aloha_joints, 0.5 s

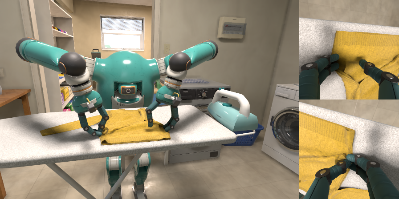R joints 127 63 -96 84 -58 75 -67, 564 -145 898, -9 24 -97, 32 -91 -26, 0, tips 0 -3 144, 12 2 146, -12 5 147. L joints 132 56 -99 86 -59 67 -41, 570 69 905, 0 -28 -96, -2 -96 28, 45, tips 0 31 145, 12 -30 147, -12 -31 147. Torso joints 369. Camera 1115 -94 1165, -94 22 -28, 22 98 2
[2.302, 0.982, -1.727, 1.499, -1.023, 1.163, -0.716, 0.35, 0.000, 0.031, 0.145, 0.012, -0.030, 0.147, -0.012, -0.031, 0.147, 2.221, 1.104, -1.675, 1.472, -1.016, 1.315, -1.167, 0.00, 0.000, -0.003, 0.144, 0.012, 0.002, 0.146, -0.012, 0.005, 0.147, 0.369]

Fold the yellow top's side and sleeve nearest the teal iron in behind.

[2.307, 0.985, -1.722, 1.494, -1.017, 1.176, -0.719, 0.37, 0.000, 0.031, 0.145, 0.012, -0.032, 0.146, -0.012, -0.032, 0.147, 2.231, 1.111, -1.669, 1.474, -1.013, 1.330, -1.166, 0.00, 0.000, 0.020, 0.129, 0.012, -0.017, 0.134, -0.012, -0.018, 0.134, 0.368]
